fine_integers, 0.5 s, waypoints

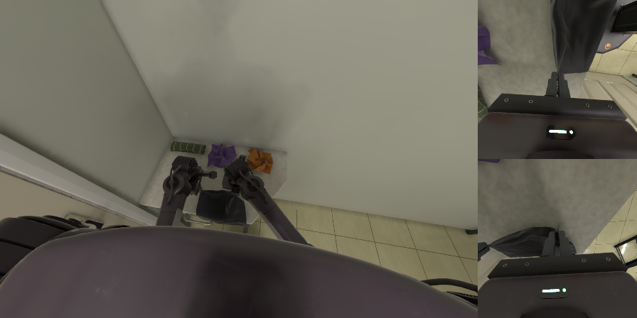R 382 57 890, 6 0 -100, -1 -100 0, 8. L 366 231 880, 0 -2 -100, -100 -5 0, 2. Base. Head 9 57. Camera 123 12 1562, 53 8 -84, 15 -99 0
38250,5653,88962,31383,-90,990,825,36615,23102,88003,22624,-21585,190,169,0,0,0,1524,9982

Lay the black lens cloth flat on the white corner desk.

46636,5596,84099,31309,-82,2493,493,44643,23080,83736,22647,-21601,238,43,-1,3,0,1530,9976
